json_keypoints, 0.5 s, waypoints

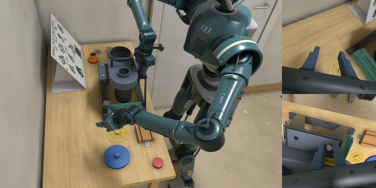R 317 -100 222, 4 -3 -100, -41 91 -4, 19. L 550 153 185, 51 -51 -69, -71 -71 0, 45. Base. Camera 598 860 1084, -20 -67 -72, -97 22 6
{"right": {"points": [312.2, -96.3, 341.4, 325.4, -117.5, 222.4, 309.2, -82.0, 220.7]}, "left": {"points": [488.6, 214.1, 268.6, 526.8, 129.9, 185.5, 572.6, 175.7, 185.4]}, "base": [0.0, 0.0, 0.000]}

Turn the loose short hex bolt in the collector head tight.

{"right": {"points": [313.6, -96.0, 341.8, 330.8, -106.0, 222.5, 304.9, -93.0, 221.2]}, "left": {"points": [489.4, 214.6, 269.7, 527.1, 130.2, 186.6, 573.2, 175.7, 186.6]}, "base": [0.0, 0.1, 0.000]}
